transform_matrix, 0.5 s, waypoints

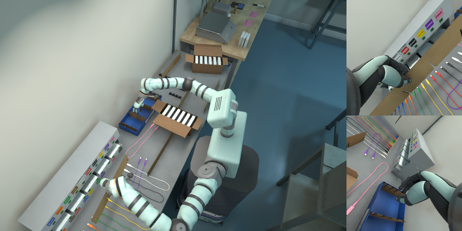R 598 -99 178, 3 2 -100, 43 90 3, 13, tips 13 26 105, 20 52 105, 6 52 106. L 522 426 263, 1 0 -100, -99 11 -1, 0, tips 13 -33 104, 20 -46 106, 6 -44 105. Base. Camera 156 661 1348, 15 -56 -81, -95 -31 3
right matrix: -0.903 0.428 0.030 0.598 0.429 0.903 0.019 -0.099 -0.019 0.030 -0.999 0.178; gripper: 0.013; thumb: 0.013 0.026 0.105; index: 0.020 0.052 0.105; middle: 0.006 0.052 0.106
left matrix: -0.109 -0.994 0.012 0.522 -0.994 0.109 -0.001 0.426 -0.001 -0.012 -1.000 0.263; gripper: 0.000; thumb: 0.013 -0.033 0.104; index: 0.020 -0.046 0.106; middle: 0.006 -0.044 0.105
base: 0.000 0.000 0.000

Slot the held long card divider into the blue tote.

right matrix: -0.532 0.847 0.016 0.507 0.847 0.532 0.006 -0.218 -0.003 0.017 -1.000 0.204; gripper: 0.014; thumb: 0.012 0.026 0.105; middle: 0.006 0.053 0.106
left matrix: -0.140 -0.990 0.035 0.535 -0.990 0.139 -0.011 0.290 0.006 -0.036 -0.999 0.262; thumb: 0.013 -0.042 0.101; index: 0.019 -0.042 0.104; middle: 0.005 -0.040 0.103
